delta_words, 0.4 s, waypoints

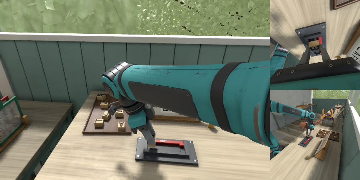R 54 412 434, 43 90 -4, 9 0 100, 33. Camera 475, 0 48 88, 100 0 0

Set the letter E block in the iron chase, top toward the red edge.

R down 7 tipaway 0 close 10
